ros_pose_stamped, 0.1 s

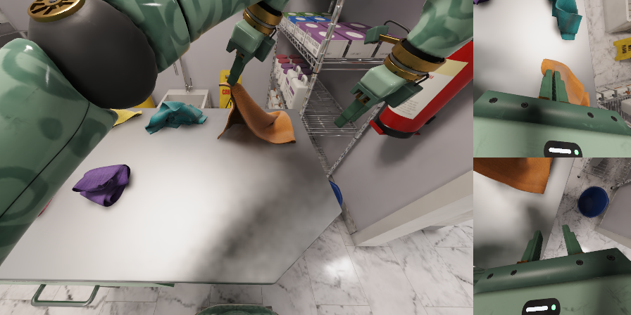R 535 -262 995, 23 13 -96, 49 -87 0, 39. L 627 8 1049, 20 40 -90, 92 -40 2, 3. Base. Head 0 48. Camera 220 0 1210, 67 0 -74, 0 -100 0
right_pose: {position: {x: 0.5351, y: -0.2619, z: 0.9952}, orientation: {x: -0.958, y: -0.253, z: -0.130, w: 0.034}}
right_gripper: {position: 0.0390}
left_pose: {position: {x: 0.6266, y: 0.0078, z: 1.0488}, orientation: {x: -0.814, y: -0.534, z: -0.196, w: 0.115}}
left_gripper: {position: 0.0030}
base: {forward: 0.0000, left: 0.0000, turn_left: 0.000}
head: {pan: -0.001, tilt: 0.839}

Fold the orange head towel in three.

right_pose: {position: {x: 0.5351, y: -0.2619, z: 0.9949}, orientation: {x: -0.958, y: -0.253, z: -0.130, w: 0.034}}
left_pose: {position: {x: 0.6209, y: 0.0089, z: 1.0799}, orientation: {x: -0.838, y: -0.474, z: -0.236, w: 0.131}}
left_gripper: {position: 0.0013}
head: {pan: -0.003, tilt: 0.838}
